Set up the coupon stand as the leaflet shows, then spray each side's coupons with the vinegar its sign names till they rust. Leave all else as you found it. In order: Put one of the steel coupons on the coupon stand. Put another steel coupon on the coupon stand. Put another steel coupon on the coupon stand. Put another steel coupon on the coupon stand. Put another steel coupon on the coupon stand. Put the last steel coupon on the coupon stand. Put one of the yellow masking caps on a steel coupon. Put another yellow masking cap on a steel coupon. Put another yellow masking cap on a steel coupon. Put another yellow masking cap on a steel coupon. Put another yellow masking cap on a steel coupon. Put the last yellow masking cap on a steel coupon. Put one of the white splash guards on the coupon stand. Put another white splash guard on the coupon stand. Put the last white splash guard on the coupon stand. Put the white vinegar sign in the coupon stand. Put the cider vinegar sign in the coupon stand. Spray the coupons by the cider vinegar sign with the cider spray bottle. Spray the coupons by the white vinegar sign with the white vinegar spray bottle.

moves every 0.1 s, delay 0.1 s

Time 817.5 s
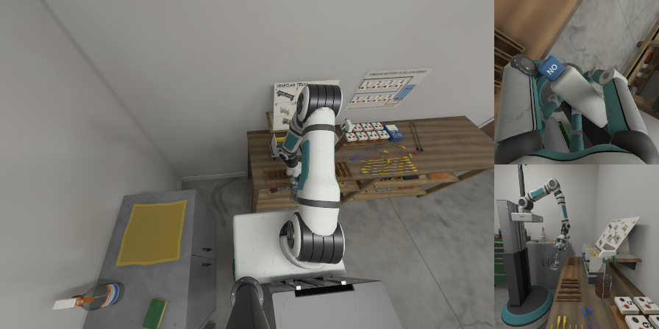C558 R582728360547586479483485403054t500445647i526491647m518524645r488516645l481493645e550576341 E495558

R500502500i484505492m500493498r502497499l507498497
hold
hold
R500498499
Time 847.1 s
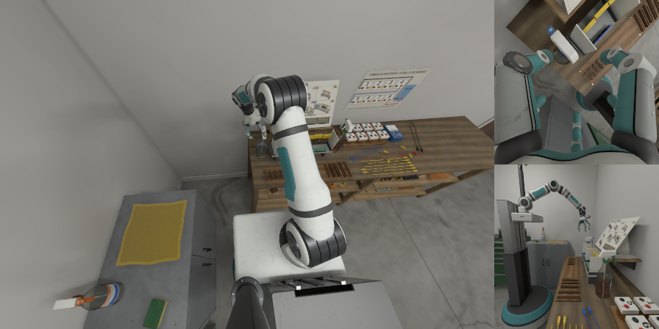C558 R518679420536593510498512401119t500432646i564479647m540555647r461555647l436479647e522565331 E495558

hold
hold
hold
hold
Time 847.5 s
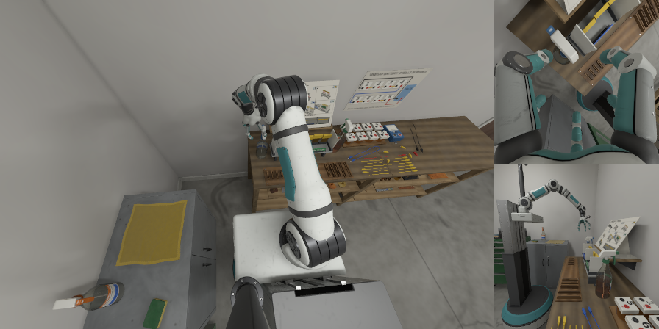C558 R518679420536593510498512401119t500432646i564479647m540555647r461555647l436479647e522565331 E495558

hold
hold
hold
hold
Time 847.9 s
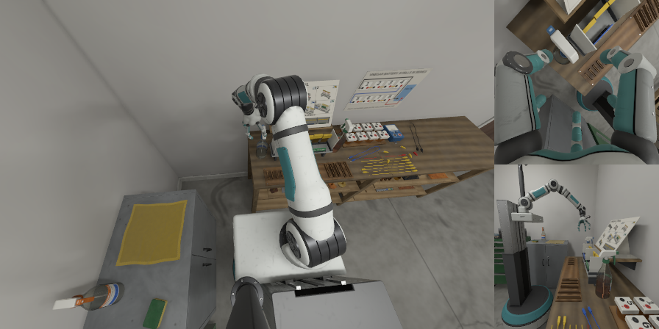C558 R518679420536593510498512401119t500432646i564479647m540555647r461555647l436479647e522565331 E495558

hold
hold
hold
hold
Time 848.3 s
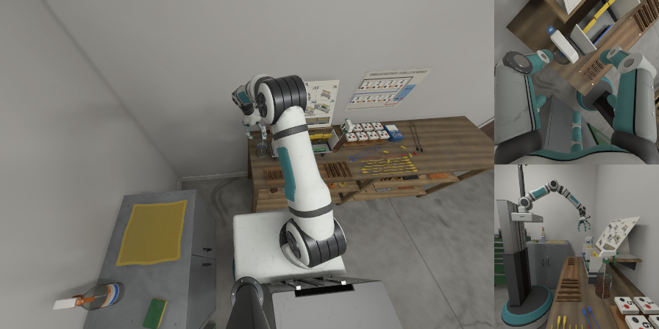C558 R517679420536593510498512401119t500432646i564479647m540555647r461555647l436479647e522565331 E495558

hold
hold
hold
hold
